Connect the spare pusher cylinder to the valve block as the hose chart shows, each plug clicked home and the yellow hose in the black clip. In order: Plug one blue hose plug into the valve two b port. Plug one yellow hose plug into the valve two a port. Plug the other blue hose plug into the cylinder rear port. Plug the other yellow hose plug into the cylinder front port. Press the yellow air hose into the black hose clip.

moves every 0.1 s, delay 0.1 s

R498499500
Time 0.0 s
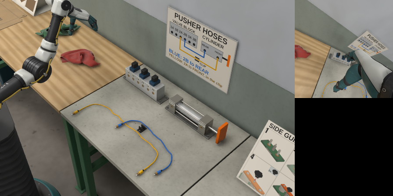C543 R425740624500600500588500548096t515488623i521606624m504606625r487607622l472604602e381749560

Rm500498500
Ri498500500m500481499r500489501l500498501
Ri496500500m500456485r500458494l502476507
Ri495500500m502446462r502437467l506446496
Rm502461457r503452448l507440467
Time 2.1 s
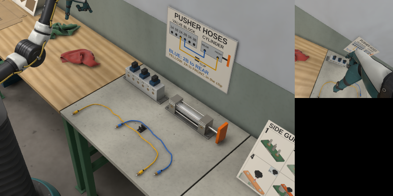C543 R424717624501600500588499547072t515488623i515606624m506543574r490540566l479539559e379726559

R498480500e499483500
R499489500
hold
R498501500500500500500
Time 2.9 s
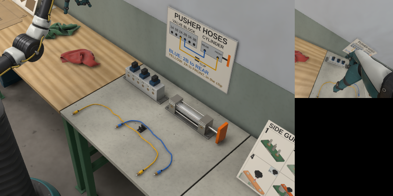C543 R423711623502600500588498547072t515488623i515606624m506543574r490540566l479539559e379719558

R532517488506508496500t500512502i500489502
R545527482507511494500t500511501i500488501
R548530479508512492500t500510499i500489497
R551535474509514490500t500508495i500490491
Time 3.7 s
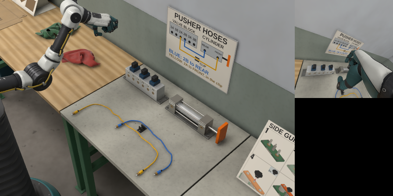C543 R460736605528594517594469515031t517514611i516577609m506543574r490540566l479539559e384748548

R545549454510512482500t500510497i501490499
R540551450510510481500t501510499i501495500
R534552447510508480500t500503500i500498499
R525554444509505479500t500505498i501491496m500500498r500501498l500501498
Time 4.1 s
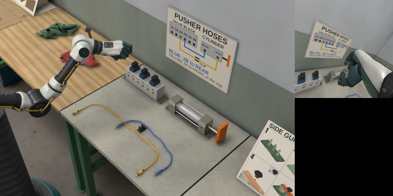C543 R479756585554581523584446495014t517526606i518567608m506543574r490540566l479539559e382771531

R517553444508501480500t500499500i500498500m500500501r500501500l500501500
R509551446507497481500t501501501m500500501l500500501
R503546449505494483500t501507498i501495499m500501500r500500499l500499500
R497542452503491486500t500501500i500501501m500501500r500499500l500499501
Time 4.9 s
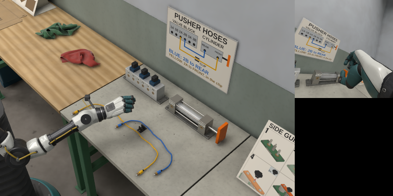C543 R484793545576549543556417497010t517529606i518565608m506544574r490540566l479539560e368793482

hold
hold
hold
hold
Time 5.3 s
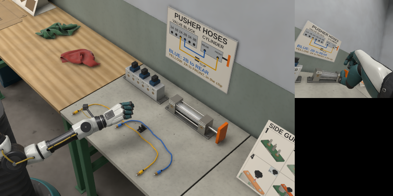C543 R483796541575547546554416500011t517529606i518565608m506544574r490540566l479539560e367792475

hold
hold
R498496500
hold
hold
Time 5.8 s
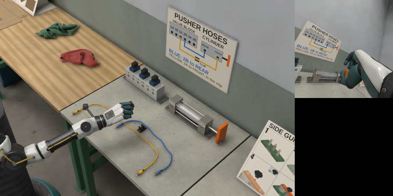C543 R483795541575547546554416500011t517529606i518565608m506544574r490540566l479539560e367792475

hold
R499498499
R499501495500498499500
R498507486499494498500
R495514477498491498500
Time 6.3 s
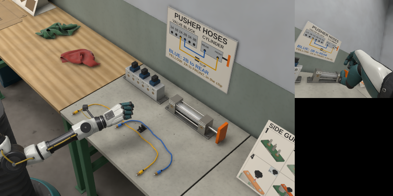C543 R482796540575547547553415501011t517529606i518565608m506544574r490540566l479539560e367792474

R493516471497488498500
R491517470497487499500
R491513476497489500500
R492508486498493501500
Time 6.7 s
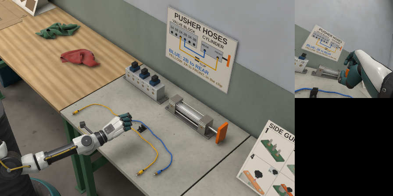C543 R479803529567548557550414513011t517529606i518565608m506544574r490540566l479539560e366788463

R496502495
hold
hold
hold
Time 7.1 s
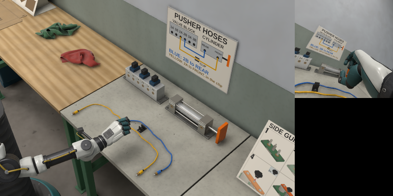C543 R478805526564549559550415516011t517529606i518565608m506544574r490540566l479539560e366786459

hold
hold
R499498502
hold
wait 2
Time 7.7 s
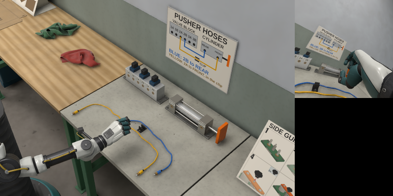C543 R478805526564549559550415516011t517529606i518565608m506544574r490540566l479539560e366786459

R492506484496492501500
R484514466493483503500
R477521448488477507500
R472522442485474510500
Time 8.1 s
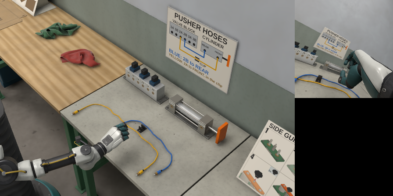C543 R473809518553555565549418529011t517529606i518565608m506544574r490540566l479539560e366783453

R466521436481473515500
R460520432478472519500
R456518431476473522500
R455515433475476523500
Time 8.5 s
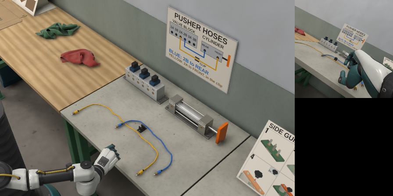C543 R457820491514579560547442566011t517529606i518565608m506544574r490540566l479539560e367769439

R454512435474478523500
R455510440475481523500
R459507448478484521500
R465504457481488518500
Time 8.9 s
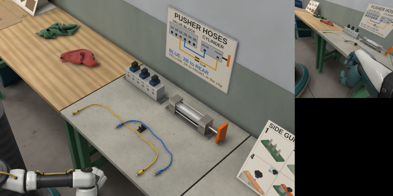C543 R437826465473592529536482591011t517529606i518565608m506544574r490540566l479539560e369760434

R478501474488492511500
R491499491
R498498500498499501500
R499498502
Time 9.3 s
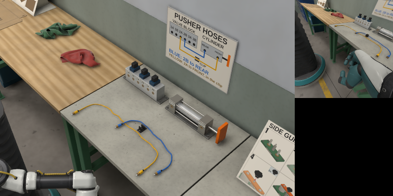C543 R429827455459590513529499596011t517529606i518565608m506544574r490540566l479539560e370759433

hold
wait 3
R498499502
hold
hold
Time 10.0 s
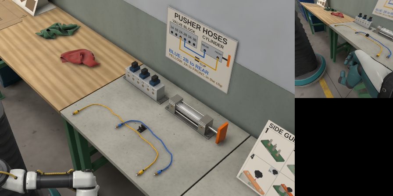C543 R429827455458590512529500596011t517529606i518565608m506544574r490540566l479539560e370759433

hold
B500499503
B502498510
B503495521
B505493533
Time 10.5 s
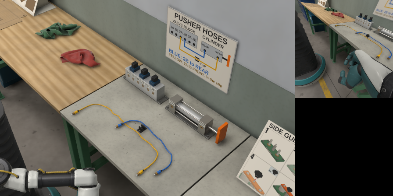C543 R431827457458590512527500596011t517529606i518565608m506544574r490540566l479539560e372759434

B507490544
B509488553
B510486561
B511485567
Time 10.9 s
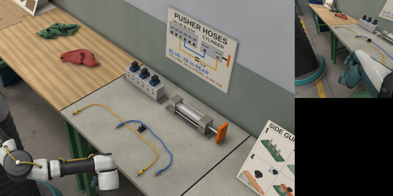C543 R445827473457590506514500599011t517529606i518565608m506544574r490540566l479539560e388759441

B512484574
B512484576
B513483580
B513482581
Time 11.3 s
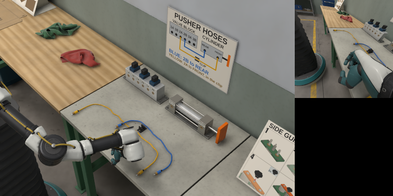C543 R463827503457590496492500600011t517529606i518565608m506544574r490540566l479539560e413759458

B512483578
B512484576
B512485570
R497497500500500500500 B511486563
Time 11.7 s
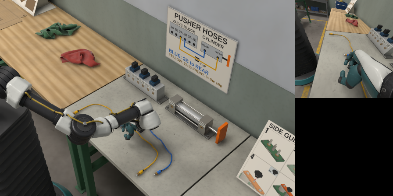C543 R474827537459590486469500595011t517529606i518565608m506544574r490540566l479539560e435759482

R498497500 B509487557
B507490547
B505492537
B504494526
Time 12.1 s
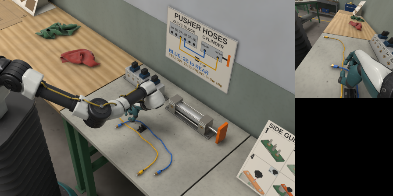C543 R477827562461590480454500589011t517529606i518565608m506544574r490540566l479539560e448759503

B502497514
hold
hold
hold
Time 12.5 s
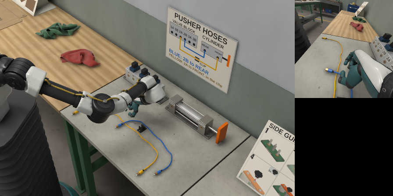C543 R476827568462590478451500587011t517529606i518565608m506544574r490540566l479539560e451759510

hold
R499499500
hold
hold
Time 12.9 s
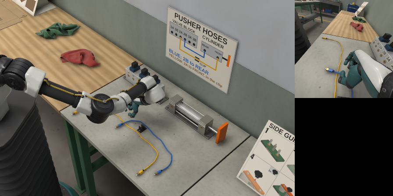C543 R476827567462590479451500587011t517529606i518565608m506544574r490540566l479539560e451759510

hold
R493506496500498500500
R487515492500496500500
R483526490500495500500
R483530490500495499500
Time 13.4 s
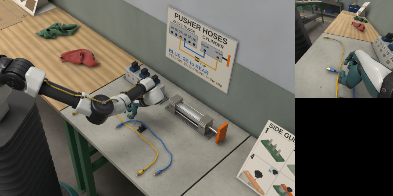C543 R474830566462590478449500586011t517529606i518565608m506544574r490540566l479539560e450761509

R486528492500496500500
R491521495500497500500
R495514498
R498508500
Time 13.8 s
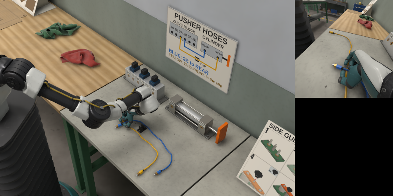C543 R469842562464590476444500583011t517529606i518565608m506544574r490540566l479539560e446768510

R498504500
hold
Rt499500501i499501501
hold
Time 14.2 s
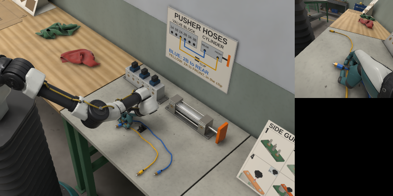C543 R469843563464590476443500582010t518529606i518565607m506544574r490540566l479539560e445769512

hold
R499501499t499504501i500496501
R499499499
Rt499504500i500495500
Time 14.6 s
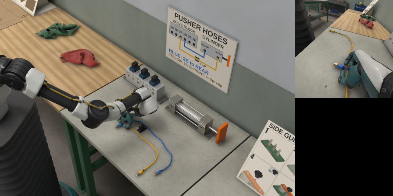C543 R469843562464590476443500582010t518529606i518564607m506544574r490540566l479539560e445769511

R499500500t499503500i500495500
Ri500495500
Rt499498500i500495500
Rt500496500i501495500
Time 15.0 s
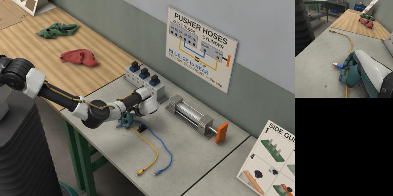C543 R469843562464590476443500582002t518534606i518558608m506544574r490540566l479539560e446769511

Ri501495500
Ri501496500
Ri500496500
Rt500504499i500496498r500500499l500501499
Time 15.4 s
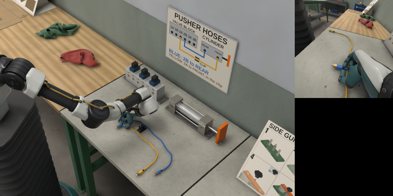C543 R469843563464590476443500582002t518531605i519553608m506544574r490540566l479539560e446769511

Rt501515494i502488491m500500497r500500497l500500498
Rt503524487i505480484l501500497
Rt503525484i506478481m500500497r500500497l501500497
Rt503524485m500500497r500500497
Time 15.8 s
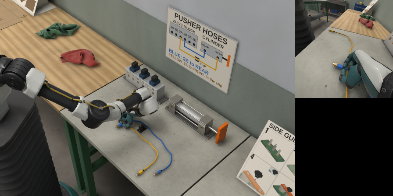C543 R469844562464590475443500582000t518535605i520551606m506544572r490540564l479539558e445769511

R499496499m500500497r500500497l501500497
R499492499t503524485i506477482m500500497r500500497
R499486501500501500500t502522486i505478483m500500497r500500497l500500498
R499479503499504501500t502519489i505481486m500500497r499501497l500500498
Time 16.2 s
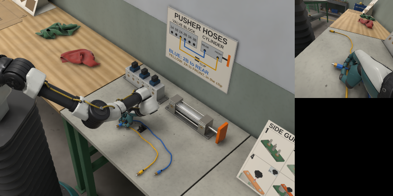C543 R469843562464590475443500582000t518536605i519551607m506544568r491540560l480539554e446768510

R500471507498508502500t501515492i503484489m500500497l500500498
R501466513497512504500t501511494i503487492m500500497r500501497l500501498
R504462521495517504500t501512494m500500497r500501498
R505462528493520504500m500501498r500501499l500501499
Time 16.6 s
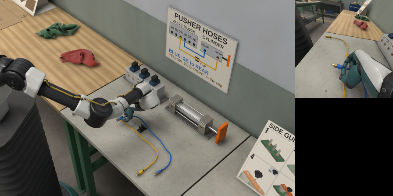C543 R470832565459588477452501588000t518536606i519552608m506544564r490541557l479539552e450760506

R506462535492524504500
R507461541491526503500r499502500l500501500
R508460545490529502500
R508461547490532501500l500501500
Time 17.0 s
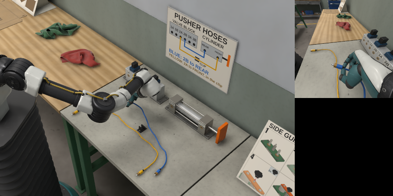C543 R472817579448583483482509598000t518535606i519551608m506545562r490542556l478541551e453753507

R507465546490534501500t502515492i504484489
R507469546490536500500t502518490i504482487
R506475542492538499500t503520488i505480485
R506482537493540498500t503522486i505479483
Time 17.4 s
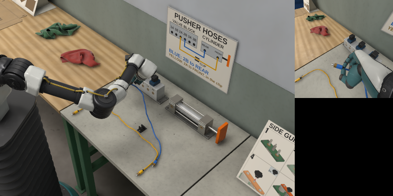C543 R476803599441581497528524593000t518535606i519551608m506545562r489543556l478542551e454753510

R504490529495541497500t503526482i506476479
R503498523496542496500
R501505515497542494500
R499512507499543492500
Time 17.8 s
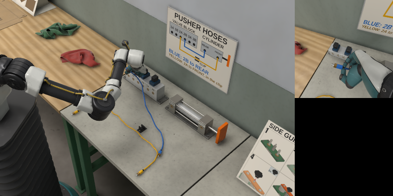C543 R480798612450584522574529561000t518536605i519551607m506545562r489543556l478542551e451760512

R497518499501543491500
R495524491501542490500
R494528487500541490500
R493532484498540490500
